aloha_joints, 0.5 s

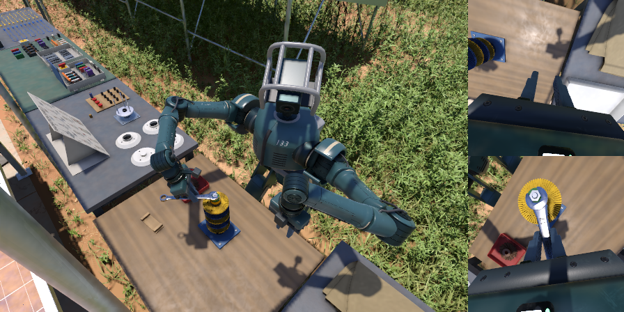R joints 112 22 -102 76 -48 91 -86, 466 -52 1032, -28 25 -93, 66 75 0, 18. L joints 117 63 -85 113 -65 111 -126, 361 275 1084, 0 -1 -100, 3 100 -1, 30. Torso joints 324. Base. Camera 748 479 1836, -47 -52 -72, -73 69 -2
[2.048, 1.098, -1.475, 1.979, -1.137, 1.937, -2.192, 0.28, 1.957, 0.384, -1.774, 1.321, -0.834, 1.584, -1.497, 0.16, 0.324, 0.000, 0.000, 0.000]

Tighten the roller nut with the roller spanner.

[2.049, 1.098, -1.475, 1.980, -1.137, 1.938, -2.192, 0.28, 2.031, 0.525, -1.831, 1.539, -0.828, 1.413, -1.180, 0.00, 0.324, 0.000, 0.000, 0.000]
